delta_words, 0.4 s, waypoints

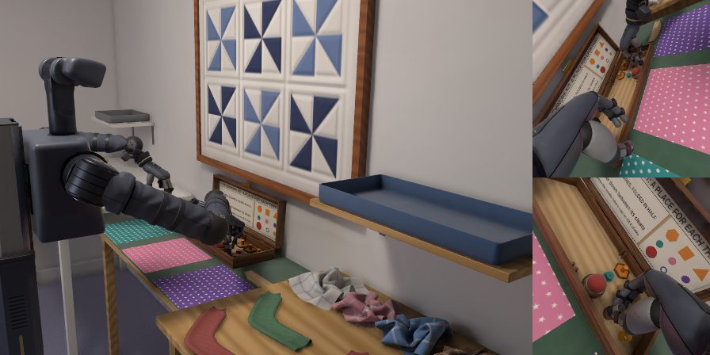R -126 654 1720, 1 100 0, 46 -1 89, 5, tips 15 38 124, 23 57 124, 5 59 124, -11 43 56, -22 42 51. L -409 527 1900, 1 100 0, -98 1 21, 29, tips 14 -25 125, 24 -69 125, 7 -69 125, -10 -40 66, -21 -39 60. Base. Camera 705, 0 23 97, 100 -1 0

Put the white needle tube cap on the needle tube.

R down 9 near 1 tipaway 0 close 5t503527487i497486494m500485493r500500500l500500500 L right 1 down 1 away 1 tipaway 0 open 1t500500500i500500500m500500500r500500500l500500500 B500500500
